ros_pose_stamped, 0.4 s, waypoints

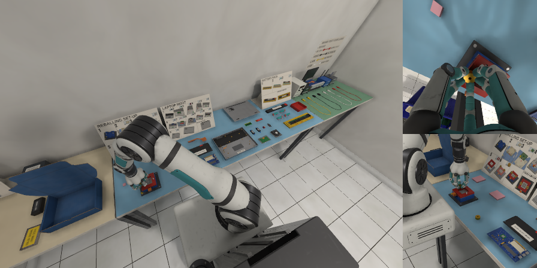R 443 391 64, 0 0 -100, -30 -96 0, 18, tips 0 -17 146, 17 -1 145, 12 13 146, -9 14 146, -17 -4 146. Base. Camera 12 160 916, 59 -25 -77, -39 -92 0
pose: {position: {x: 0.4428, y: 0.3911, z: 0.0638}, orientation: {x: -0.989, y: 0.150, z: 0.000, w: 0.000}}
gripper: {position: 0.0182}
thumb: {thumb_x: 0.0000, thumb_y: -0.0169, thumb_z: 0.1459}
index: {index_x: 0.0172, index_y: -0.0007, index_z: 0.1454}
middle: {middle_x: 0.0117, middle_y: 0.0128, middle_z: 0.1457}
ring: {ring_x: -0.0095, ring_y: 0.0142, ring_z: 0.1457}
little: {little_x: -0.0171, little_y: -0.0042, little_z: 0.1460}
base: {forward: 0.0000, left: 0.0000, turn_left: 0.000}

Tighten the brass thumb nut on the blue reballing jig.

pose: {position: {x: 0.4437, y: 0.3905, z: 0.0744}, orientation: {x: -0.988, y: 0.153, z: 0.000, w: 0.000}}
gripper: {position: 0.0199}
thumb: {thumb_x: 0.0000, thumb_y: -0.0172, thumb_z: 0.1452}
index: {index_x: 0.0179, index_y: 0.0000, index_z: 0.1456}
middle: {middle_x: 0.0122, middle_y: 0.0136, middle_z: 0.1458}
ring: {ring_x: -0.0095, ring_y: 0.0153, ring_z: 0.1457}
little: {little_x: -0.0172, little_y: -0.0049, little_z: 0.1461}
base: {forward: 0.0000, left: -0.0001, turn_left: 0.000}
